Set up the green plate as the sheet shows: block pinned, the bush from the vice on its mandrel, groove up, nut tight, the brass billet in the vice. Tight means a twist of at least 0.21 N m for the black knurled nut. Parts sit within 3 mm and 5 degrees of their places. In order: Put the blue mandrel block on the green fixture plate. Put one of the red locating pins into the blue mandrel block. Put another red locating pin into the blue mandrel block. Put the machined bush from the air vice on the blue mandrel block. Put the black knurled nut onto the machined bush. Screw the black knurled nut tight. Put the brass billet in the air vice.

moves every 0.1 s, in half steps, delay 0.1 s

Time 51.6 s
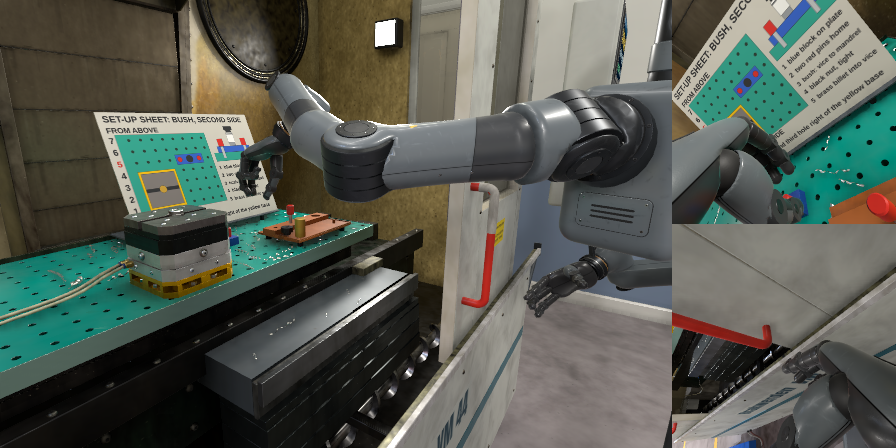C515 R624596455443508418435556551096t517487622i529606623m506607625r482607621e723556417 L457540472482598491590513459026t517475623i525432625m506432625r487460567e507514379

L568500537502488498500
L550500529502492498500
L535500519500494500500
L519500509
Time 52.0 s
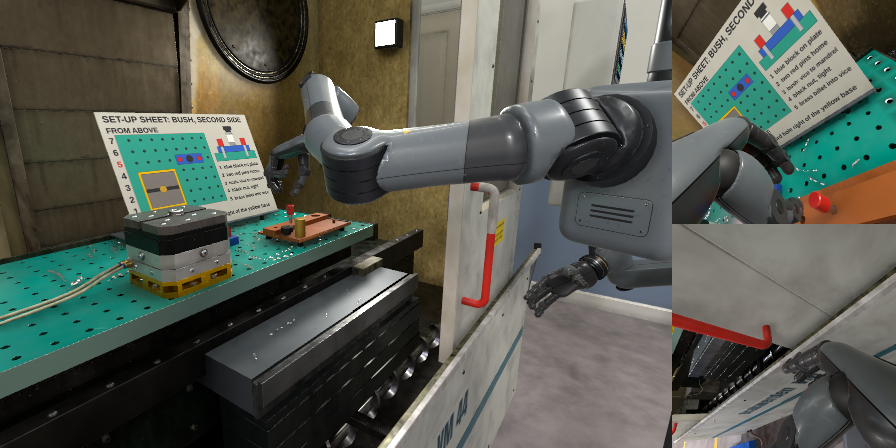C515 R624596455443508418435556551096t517487622i529606623m506607625r482607621e723556417 L470540480483598492593513467026t517475623i525432625m506432625r487460567e507516387

L506500503
hold
hold
L500512500
L500526500
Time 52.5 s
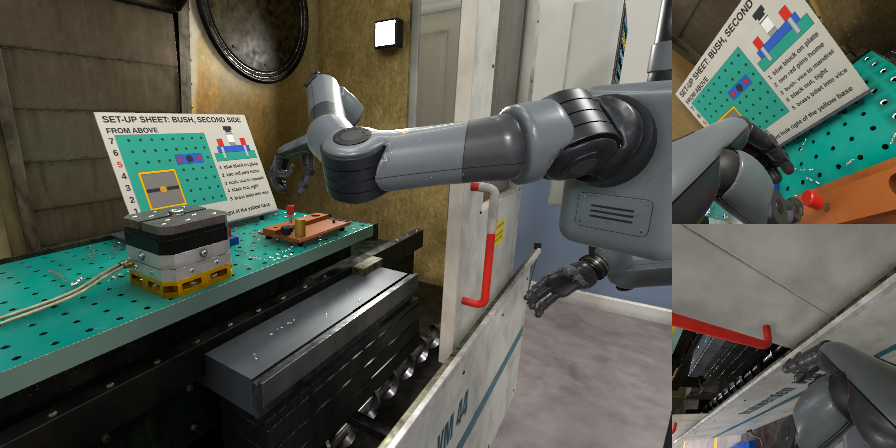C515 R623596455443508418435556551096t517487622i529606623m506607625r482607621e723556417 L472540480483598491594513468026t517475623i525432625m506432625r487460567e507516388

L500538500502500500500
L500544498
L500538498
L500526500
